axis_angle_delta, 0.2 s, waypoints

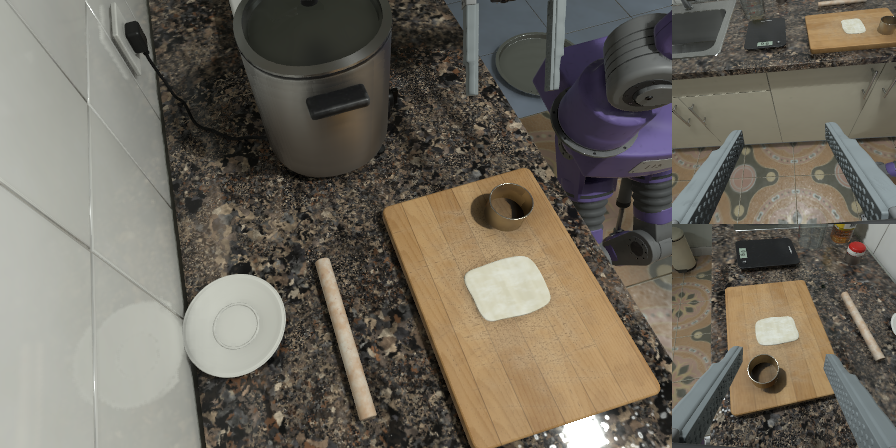R 39 -505 1146, 74 -20 -64, -27 -96 -1, 80. L 483 52 1173, 4 -79 -61, -100 -4 -2, 80. Camera 370 -785 1551, -47 7 -88, 27 96 -7

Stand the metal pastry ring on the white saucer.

right position: 1.2 0.5 -3.3; rotation: 0.09 0.79 0.61 8.3
left position: 0.0 0.0 0.0
